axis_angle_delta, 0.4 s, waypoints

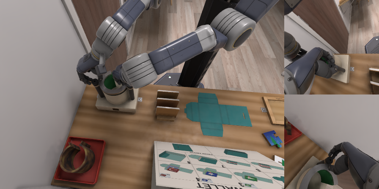R 615 -127 169, 0 0 -100, 72 -70 0, 23, tips 9 27 124, 24 66 125, 6 63 125, -10 42 56, -22 42 51. L 517 -12 168, -1 0 -100, 24 97 -1, 16, tips 25 -34 122, 22 -63 125, 5 -67 125, -13 -62 122, -27 -63 109. Base. Camera 706 260 640, -34 -37 -86, -72 70 -2

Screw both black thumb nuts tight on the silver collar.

right position: 0.0 0.1 2.7; rotation: 0.36 -0.85 0.39 0.5; gripper: 6.1; thumb: 0.5 -1.8 0.0; index: 0.0 1.8 0.0; middle: 0.0 2.4 0.0; ring: 0.0 -0.1 0.6; little: 0.0 -0.2 0.5
left position: 0.3 0.3 2.8; rotation: 0.18 -0.77 0.61 0.7; gripper: 6.1; thumb: -0.9 2.6 0.2; index: -0.1 -2.4 0.0; middle: 0.0 -1.8 0.0; ring: 0.0 -1.9 0.0; little: -0.1 -2.4 0.0
